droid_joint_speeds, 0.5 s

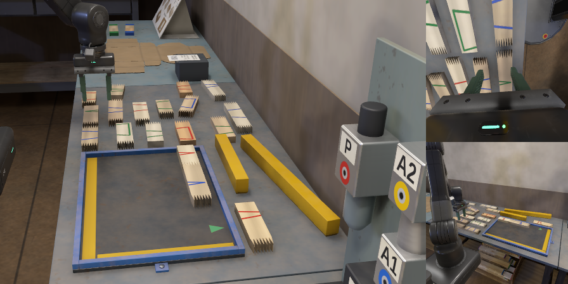R joints -42 32 106 -1 41 133, 393 211 93, 0 -1 -100, -100 0 0, 58. Torso joints 501. Base. Camera 444 -1309 619, 17 90 -41, 98 -18 2

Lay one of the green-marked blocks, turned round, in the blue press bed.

[-0.21, 0.17, 0.00, 0.00, -0.17, 0.21, 0.48, 0.000, 0.000, 0.000, 0.000]
